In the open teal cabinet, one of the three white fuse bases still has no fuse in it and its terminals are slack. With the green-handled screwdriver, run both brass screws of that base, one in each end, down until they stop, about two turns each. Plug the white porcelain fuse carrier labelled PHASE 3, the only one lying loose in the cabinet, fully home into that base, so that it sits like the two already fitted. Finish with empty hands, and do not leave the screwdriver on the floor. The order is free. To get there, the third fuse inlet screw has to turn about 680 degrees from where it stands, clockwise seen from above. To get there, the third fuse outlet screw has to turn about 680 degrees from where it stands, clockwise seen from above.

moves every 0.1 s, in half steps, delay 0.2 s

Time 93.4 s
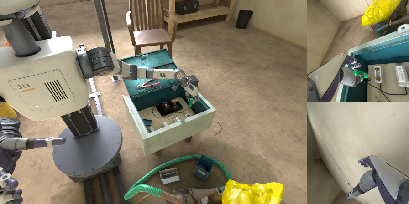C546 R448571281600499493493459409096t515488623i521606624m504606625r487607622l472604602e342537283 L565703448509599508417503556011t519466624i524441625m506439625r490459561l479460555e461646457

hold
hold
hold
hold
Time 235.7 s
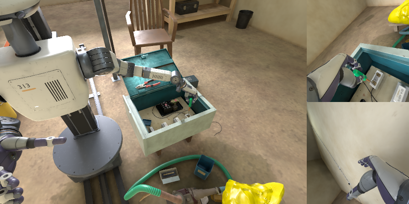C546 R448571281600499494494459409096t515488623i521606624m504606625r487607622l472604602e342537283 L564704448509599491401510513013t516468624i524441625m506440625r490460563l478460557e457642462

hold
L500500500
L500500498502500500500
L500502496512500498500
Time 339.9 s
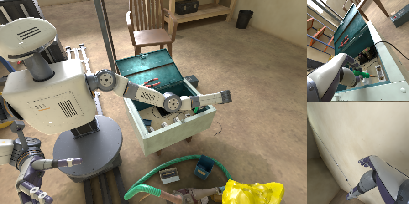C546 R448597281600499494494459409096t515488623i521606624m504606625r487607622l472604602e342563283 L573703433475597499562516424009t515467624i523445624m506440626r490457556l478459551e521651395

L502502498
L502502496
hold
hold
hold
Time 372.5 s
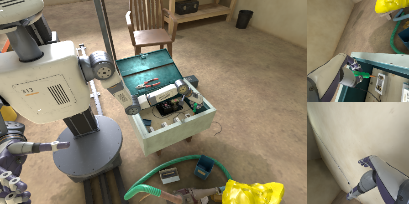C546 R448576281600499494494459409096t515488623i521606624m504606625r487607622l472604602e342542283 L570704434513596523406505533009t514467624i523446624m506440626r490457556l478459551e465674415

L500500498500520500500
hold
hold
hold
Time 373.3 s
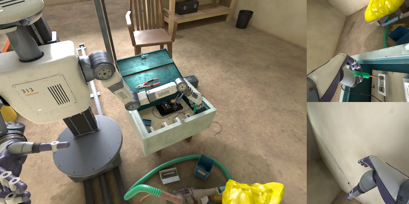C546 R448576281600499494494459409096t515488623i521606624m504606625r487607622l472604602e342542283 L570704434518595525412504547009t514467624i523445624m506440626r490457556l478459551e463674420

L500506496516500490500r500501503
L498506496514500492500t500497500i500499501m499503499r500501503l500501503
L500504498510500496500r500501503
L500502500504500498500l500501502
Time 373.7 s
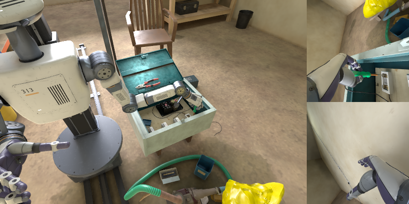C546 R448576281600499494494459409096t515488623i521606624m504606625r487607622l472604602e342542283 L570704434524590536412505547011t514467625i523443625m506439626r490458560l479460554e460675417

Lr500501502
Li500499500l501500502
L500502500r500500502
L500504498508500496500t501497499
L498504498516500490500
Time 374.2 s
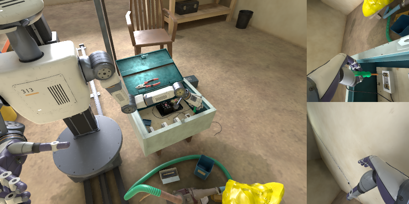C546 R448576281600499494494459409096t515488623i521606624m504606625r487607622l472604602e342542283 L570704434525589537412505547012t514467625i523443625m506439626r490460563l479460557e459675416

L498504496518500489500
L498504498520500489500
L500506498520500489500
L500506498518500491500
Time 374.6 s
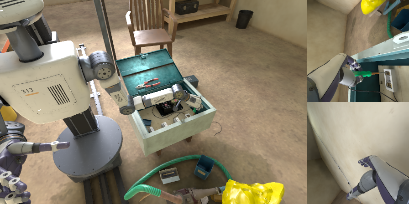C546 R448576281600499494494459409096t515488623i521606624m504606625r487607622l472604602e342542283 L570704434530583546412505548012t515467625i523442625m506439626r490459564l479460558e455677413

L500504498512500494500
hold
hold
hold
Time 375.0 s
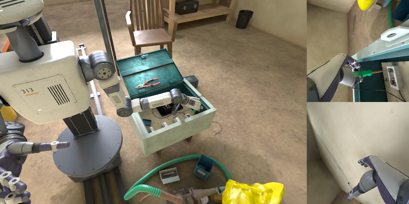C546 R448576281600499494494459409096t515488623i521606624m504606625r487607622l472604602e342542283 L570705434534576555412504548012t515467625i523442625m506439626r490459564l479460558e453677411

Lt500494498i500502499m500505498
Lt501490497i500504499m500507497r500500497l500500498
hold
L500500500l500500498
Lm500507497r500500497l501499498
Lt500490497i499503499l501499498
Lm500508497r500499497l500499498
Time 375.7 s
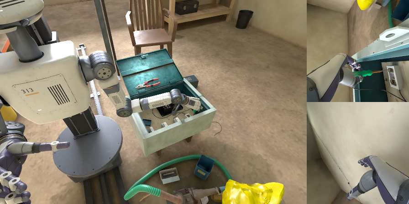C546 R448576281600499494494459409096t515488623i521606624m504606625r487607622l472604602e342542283 L570705434534576555412504548010t515467624i524443625m506439626r490459561l479460555e453678411

Lr500499497l500500498
L500500500500502500500t501488496i499505498m499509496l500500498
L500502502500508500500t501485495i499506498m499510496r499499498l500499498
L498502502500518498500t501484495
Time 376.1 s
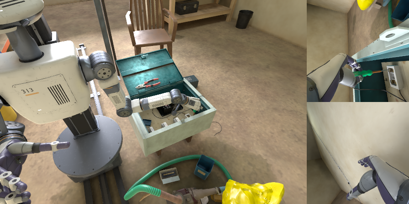C546 R448576281600499494494459409096t515488623i521606624m504606625r487607622l472604602e342542283 L570705434534576555413504549010t515467624i523443625m507439626r490458557l479459552e453677411

L496502506500532498500i499506498r499499499
L494502506500544500500t501483494m499511495
L494502508500552502500t502482494i499507497m499512495e490448628
L496502508498552500500r500499500
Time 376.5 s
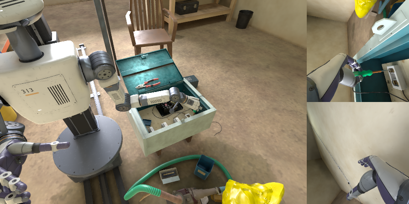C546 R448576281600499494494459409096t515488623i521606624m504606625r487607622l472604602e342542283 L570705434545576547424504565009t515466624i523444625m506439626r490458556l478458551e450673427

L496502508498540500500
L498500506498526500500
L500500502500514500500
hold
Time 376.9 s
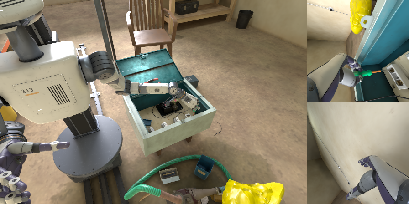C546 R448576281600499494494459409096t515488623i521606624m504606625r487607622l472604602e342542283 L569705435556576533445504583009t515466624i524445624m506440626r490457556l478458551e450665444

L500502500
hold
L500502500498502500500
L500502502500508500500
L498502504500516500500
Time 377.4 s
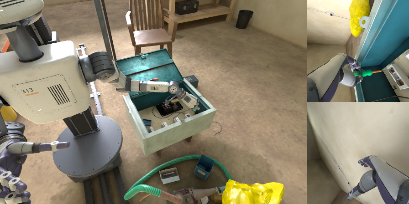C546 R448576281600499494494459409096t515488623i521606624m504606625r487607622l472604602e342542283 L569705435558576531449505586009t515466624i524445624m506440626r490457556l478458551e450662447

L498502506500530502500
L498502508500542502500e525468535
L500502508500548500500
L500502508498548500500
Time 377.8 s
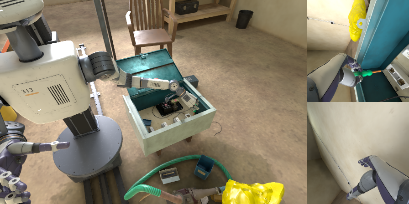C546 R448576281600499494494459409096t515488623i521606624m504606625r487607622l472604602e342542283 L569705435561576522462504592009t515466624i524445624m506440626r490457556l478458551e452658452

L500502508500538500500
L502502504500526500500
L502502500500514500500
L502502500
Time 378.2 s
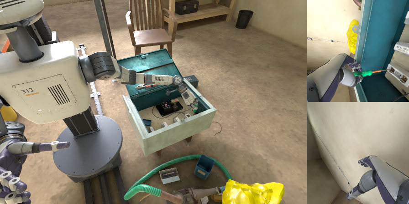C546 R448576281600499494494459409096t515488623i521606624m504606625r487607622l472604602e342542283 L569705436565576502492504600009t515466624i524445624m506440626r490457556l478458551e459654455

hold
hold
L500500502500510500500
L500502504500522500500t501482494i498506498m500512494
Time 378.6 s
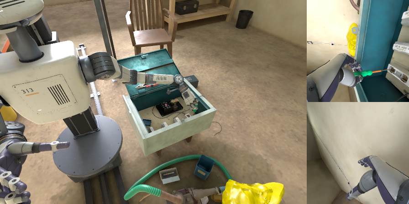C546 R448576281600499494494459409096t515488623i521606624m504606625r487607622l472604602e342542283 L569705436565576500495504600009t515466624i524445624m506440626r490457556l478458551e460654455

L502502508500540500500
L504502508500554500500
L504500508500548500500
L504500506500534502500
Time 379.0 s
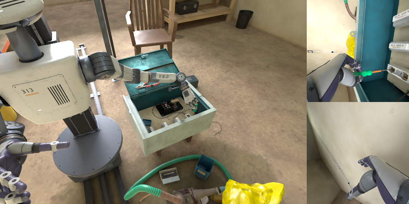C546 R448576281600499494494459409096t515488623i521606624m504606625r487607622l472604602e342542283 L569705437564576487515504599009t514466624i523445624m506440626r490457556l478458551e465652455

L502500502500516502500
L502500500500506500500
hold
hold
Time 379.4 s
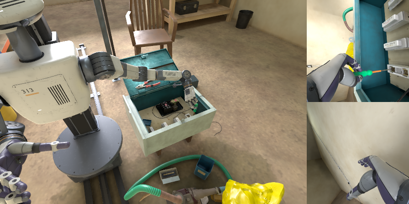C546 R448576281600499494494459409096t515488623i521606624m504606625r487607622l472604602e342542283 L569705437559576474535504593009t515466624i523445625m506440626r490457556l478458551e477647454

L500502500500508500500
L502502502500518500500
L504502504500530500500
L506502506500540502500
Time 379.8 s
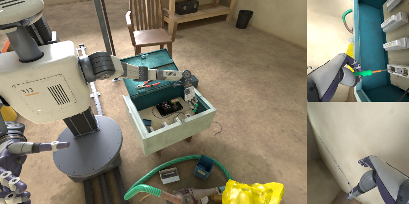C546 R448576281600499494494459409096t515488623i521606624m504606625r487607622l472604602e342542283 L569705437558576470541504591009t515466624i523445625m506440626r490457556l478458551e480646453

L506502504500536502500
L504502502500526500500
L500502502
hold
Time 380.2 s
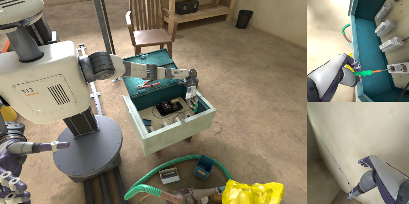C546 R448576281600499494494459409096t515488623i521606624m504606625r487607622l472604602e342542283 L570705437550576458560505580009t516466624i523444625m506440626r490457556l478458551e493640449

hold
hold
Lt499483494i499508497
L500500498502504500500
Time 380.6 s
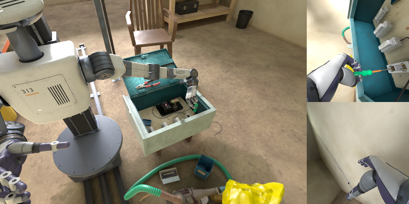C546 R448576281600499494494459409096t515488623i521606624m504606625r487607622l472604602e342542283 L570705438549576457562504578009t516466624i523444625m506440626r490457556l478458551e496638447

L498500498502510498500e513506478
L496500498502512498500
L494500496500508500500
Lt497483495
L498500498
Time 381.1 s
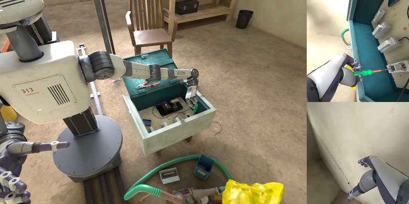C546 R448576281600499494494459409096t515488623i521606624m504606625r487607622l472604602e342542283 L569705437547576455567503575009t516465624i524444625m506440626r490457556l478458551e498639444

hold
hold
hold
hold
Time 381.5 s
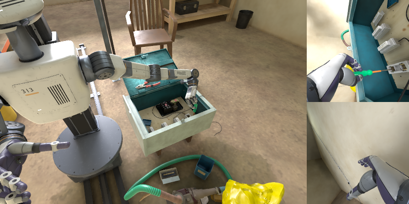C546 R448576281600499494494459409096t515488623i521606624m504606625r487607622l472604602e342542283 L569705437547576455567503574009t516465625i524444625m506439626r490457556l478458551e498639444

hold
hold
L500500498500496498500t497485494i498508497m500512494e486518502
L498500498500488498500
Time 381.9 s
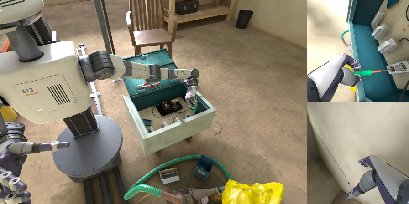C546 R448576281600499494494459409096t515488623i521606624m504606625r487607622l472604602e342542283 L569705437547576455567503574009t516465625i524444625m506439626r490457556l478458551e498639444

L496502496500478500500t496486495i498507497m500511494
L496500494498470500500
L496500496498472500500t497486496i499505498
L498498498500480500500t498486495
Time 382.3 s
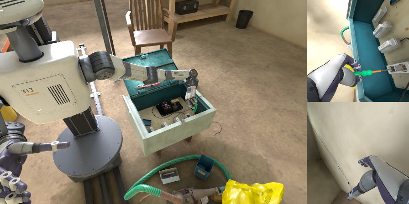C546 R448576281600499494494459409096t515488623i521606624m504606625r487607622l472604602e342542283 L569705437551576460560502580009t515466624i523444625m506440626r490457556l478458551e491645446

L500494498t499486495i499503499m499510495
L500490498498498498500
L500486500
L500484500
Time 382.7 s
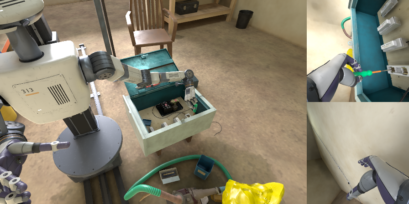C546 R448576281600499494494459409096t515488623i521606624m504606625r487607622l472604602e342542283 L569705436556576468548502588009t513467625i523445624m507440626r490457556l478458551e483650447

L500480500t501486496
L500478500
L500484500
L500494500
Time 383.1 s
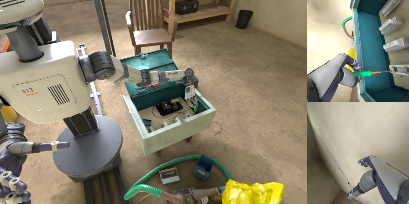C546 R448576281600499494494459409096t515488623i521606624m504606625r487607622l472604602e342542283 L569701436556576467548503588009t513467624i522445624m506440625r490457556l478458551e481650448

hold
hold
L500498498500488500500
L498496496500476500500
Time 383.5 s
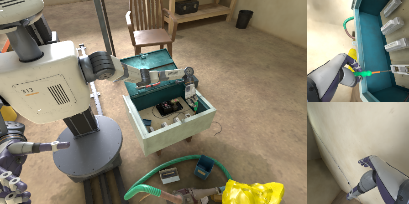C546 R448576281600499494494459409096t515488623i521606624m504606625r487607622l472604602e342542283 L569699436556576467548503588009t513467624i522445624m506440625r490457556l478458551e481650449

L496494492502458500500
L498492490500442500500
L498490488500434500500
L498490488500432500500
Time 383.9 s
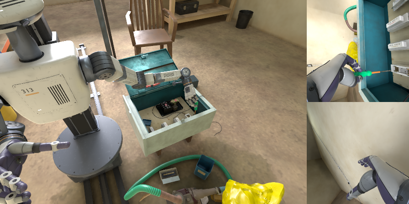C546 R448576281600499494494459409096t515488623i521606624m504606625r487607622l472604602e342542283 L569699436562576481528502596009t513467624i522445624m506440625r490457556l478458551e474655448

L500492486500430500500
L502494486498432498500t502486496m500510496
L504496486500434498500e460542441
L506498488500434498500e476544421
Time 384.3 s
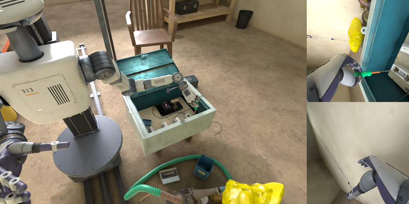C546 R448576281600499494494459409096t515488623i521606624m504606625r487607622l472604602e342542283 L569697434563576516473502596009t513467624i522445624m506440625r490457556l478458551e455666440

L508498488500432498500e491546400
L508500490500434500500e505542388
L506500492500446500500
L504500496500464500500
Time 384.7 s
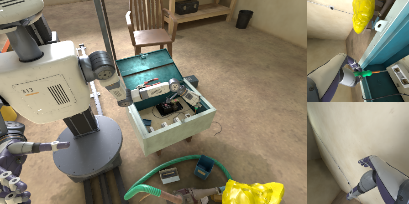C546 R448576281600499494494459409096t515488623i521606624m504606625r487607622l472604602e342542283 L570696433549576543432503573009t514467625i522445624m506440626r490457556l478458551e453675422

L500500498500482500500
hold
L500502500
L500502500502500502500
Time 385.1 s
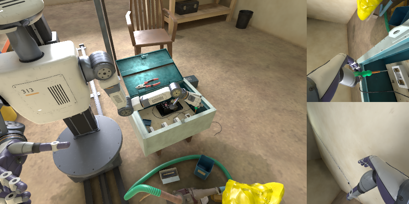C546 R448576281600499494494459409096t515488623i521606624m504606625r487607622l472604602e342542283 L570696433542576550421504561009t514467625i522445624m506440626r490457556l478458551e454677412

hold
hold
L498468498
L496434498500498500500
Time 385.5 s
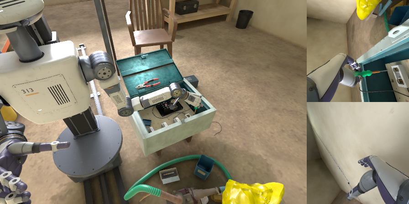C546 R448576281600499494494459409096t515488623i521606624m504606625r487607622l472604602e342542283 L570696433541576551421502561009t514467625i522445624m506440626r490457556l478458551e455677412

L492410494500492500500
L488404490500484500500e533498473
L486400484500474500500
L483394481500464500500
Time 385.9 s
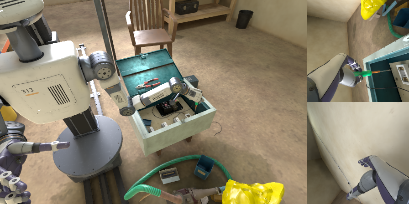C546 R448576281600499494494459409096t515488623i521606624m504606625r487607622l472604602e342542283 L568680432538576553417503556009t514467625i522445624m506440626r490457556l478458551e459677411

L481392479498460500500
L481396477496460500500
L483414471492464502500
L483434463486468502500
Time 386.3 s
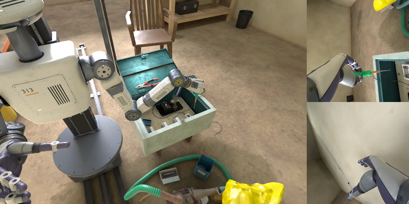C546 R448576281600499494494459409096t515488623i521606624m504606625r487607622l472604602e342542283 L564659428524577560406504533009t514467625i522445624m506440626r490457556l478458551e471675401

L483458455478474501500
L483478449470478501500
L486494446466482501500
L486498444466482499500
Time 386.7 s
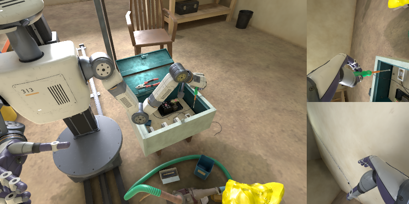C546 R448576281600499494494459409096t515488623i521606624m504606625r487607622l472604602e342542283 L560649420514583553401506515009t514467625i522445624m506440626r490457556l478458551e479672393

L484500443464482499500
L484500445464482499500
L484500443464482499500
L484500443466482499500
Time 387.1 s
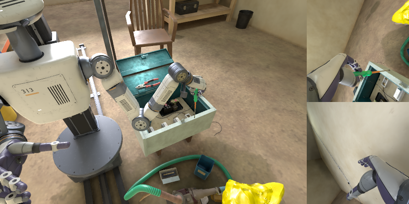C546 R448576281600499494494459409096t515488623i521606624m504606625r487607622l472604602e342542283 L557649406508595529400509499009t514467625i522445624m506440626r490457556l478458551e481668377

L484502445464484499500
L484502445464484499500
L484500445464482499500
L484502443464482499500
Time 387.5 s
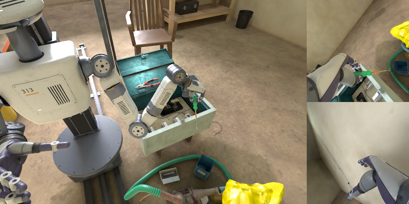C546 R448576281600499494494459409096t515488623i521606624m504606625r487607622l472604602e342542283 L553650394508600505402508484009t514467625i522445624m506440626r490457556l478458551e479665365

L482502445464482499500
L482502445464482499500t502485495i500503499
L482502445466482499500
L484504445466484497500e457490461
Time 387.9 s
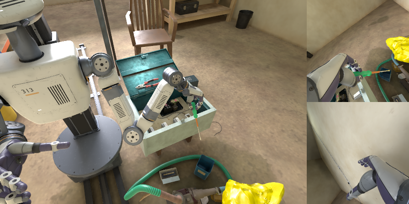C546 R448576281600499494494459409096t515488623i521606624m504606625r487607622l472604602e342542283 L550650383509598483404504471009t514467625i522445624m506440626r490457556l478458551e475662355

L482504443464484497500e454506483
L483504449466484499500e456516501
L489502468480490499500e472512505
L496502488492496500500e490504502
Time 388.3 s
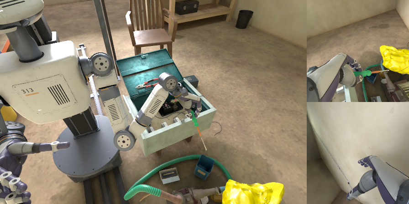C546 R448576281600499494494459409096t515488623i521606624m504606625r487607622l472604602e342542283 L547651370515591460409497460009t515466624i523445625m507440626r490457556l478458551e467660347

L500500498e500502502
hold
hold
R500500500
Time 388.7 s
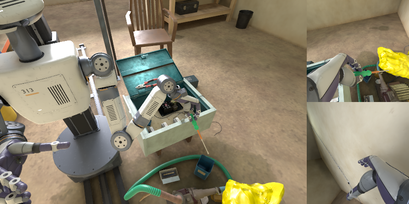C546 R448576281600499494494459409096t515488623i521606624m504606625r487607622l472604602e342542283 L546651367516588455410495457009t515466624i523445625m507440626r490457556l478458551e463662348

R500492500e500492500 L500492500e502490500
R500476500e500478500 L500476500e500476500
R500460500e498462500 L500460500t500486495e502460500
R500448500e496452504 L500448502e506454498
R500446500e494450504 L500446502e510452498
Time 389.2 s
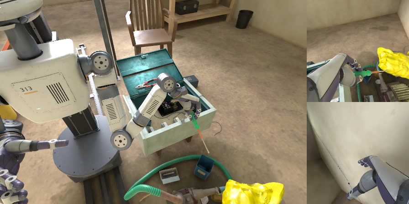C546 R448572281600499494494459409096t515488623i521606624m504606625r487607622l472604602e342540283 L546647367516588455410495457009t515466624i523445625m507440626r490457556l478458551e463660348

R500452500e496454502 L500452500e504454498
R500458500e500458500 L500458500e500458500
R500458500e500456500 L500456498e500456500
R500458502e502458500 L500458500e500458500
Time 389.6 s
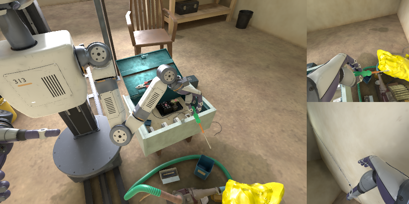C546 R448561281600499494494459409096t515488623i521606624m504606625r487607622l472604602e341528284 L546636367516588455410495457009t515466624i523445625m507440626r490457556l478458551e465648348

R500460502e500460500 L500458500e500458500
R500464500e502462498 L500462500e498460500
R500472500e506466494 L500472500e490462502
Re506482494 Le488480504
